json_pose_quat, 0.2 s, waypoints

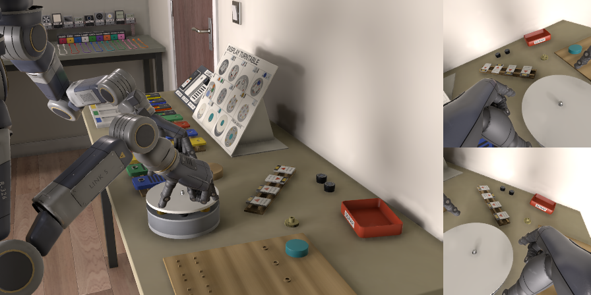R 433 -78 98, -4 34 -94, 99 10 0, 70, tips 15 -12 123, 15 101 125, 6 44 75, -10 40 66, -22 40 59. L 416 93 98, 3 -34 -94, -100 -10 0, 71, tips 15 12 123, 15 -103 125, 6 -44 75, -10 -41 66, -21 -40 59. Base. Camera 344 -1062 596, 15 92 -36, 99 -17 -2
{"right": {"position": [0.433, -0.078, 0.098], "rotation": [0.130, -0.660, -0.731, -0.115], "gripper": 0.070, "thumb": [0.015, -0.012, 0.123], "index": [0.015, 0.101, 0.125], "middle": [0.006, 0.044, 0.075], "ring": [-0.010, 0.040, 0.066], "little": [-0.022, 0.040, 0.059]}, "left": {"position": [0.416, 0.093, 0.098], "rotation": [0.117, 0.730, -0.661, 0.129], "gripper": 0.071, "thumb": [0.015, 0.012, 0.123], "index": [0.015, -0.103, 0.125], "middle": [0.006, -0.044, 0.075], "ring": [-0.010, -0.041, 0.066], "little": [-0.021, -0.040, 0.059]}, "base": [0.000, 0.000, 0.000]}

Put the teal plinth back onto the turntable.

{"right": {"position": [0.454, -0.088, 0.101], "rotation": [0.116, -0.653, -0.742, -0.102], "gripper": 0.055, "thumb": [0.015, 0.000, 0.124], "index": [0.015, 0.090, 0.125], "middle": [0.006, 0.043, 0.075], "little": [-0.021, 0.040, 0.059]}, "left": {"position": [0.415, 0.096, 0.117], "thumb": [0.016, 0.012, 0.123], "index": [0.015, -0.105, 0.124], "middle": [0.007, -0.044, 0.074]}}
